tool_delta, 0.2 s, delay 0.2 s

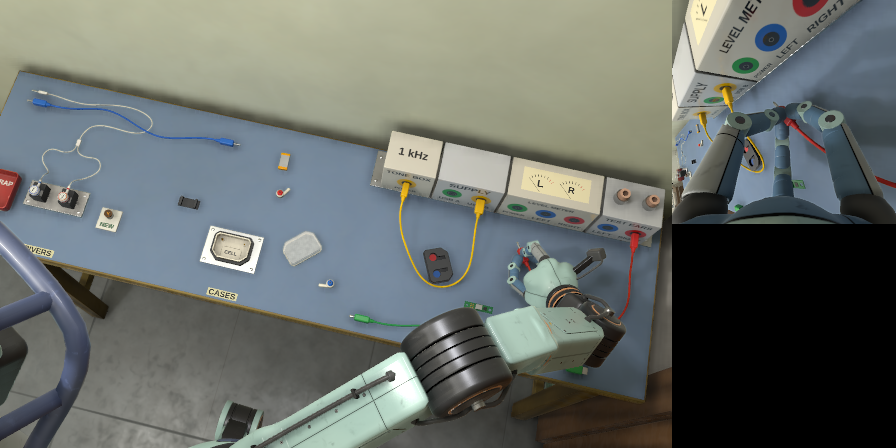R 348 1279 388, -16 70 70, 18 71 -68, 3, tips 0 -5 144, 10 4 146, -13 4 146. Base. Camera 1323, 1 94 33, 100 -1 0

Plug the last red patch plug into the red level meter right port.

R533484451505526521505t500513492i475489484m524490483 B500500500
